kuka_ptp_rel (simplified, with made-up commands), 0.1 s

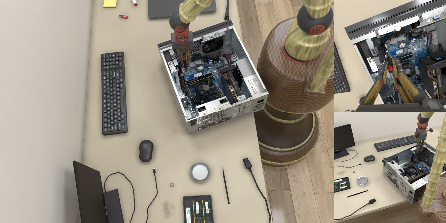R joints -12 10 37 96 0 36 -92, 537 105 190, 0 0 -100, -97 -24 0, 14. Torso joints 254. Camera 274 943 1541, 19 -38 -90, -97 -21 -12

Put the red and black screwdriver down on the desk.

PTP_REL {A1 -0.03, A2 0.27, A3 -0.14, A4 -0.24, A5 -0.17, A6 0.52, A7 6.67}
GRIP(0.0)
